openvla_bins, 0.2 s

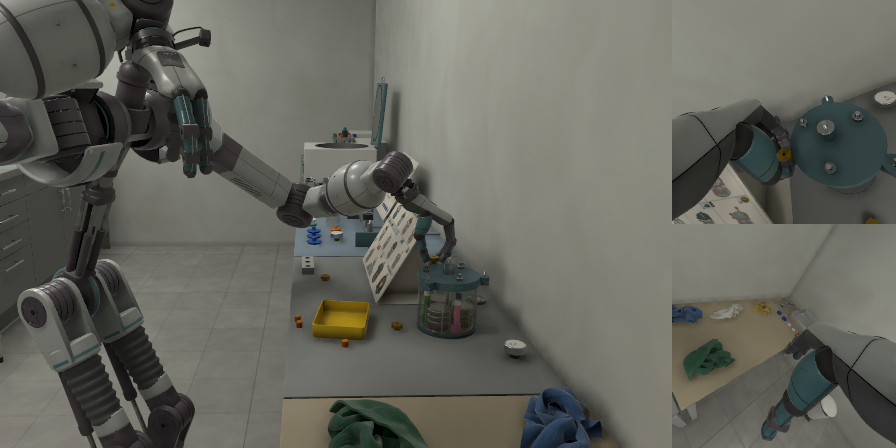R -232 -103 904, -2 97 24, 51 22 -83, 119, tips 21 -14 152, 30 130 154, 6 130 155. L 258 83 1559, -1 98 22, -96 5 -28, 23, tips 22 -37 153, 34 -80 154, 8 -82 154. Base. Camera 1417, 1 -97 -24

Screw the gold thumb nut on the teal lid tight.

128 128 128 128 128 128 255 128 128 128 128 128 128 128 128 128 128 128 128 128 71 114 53 128 130 128 128 127 128 129 127 128 128 128 128
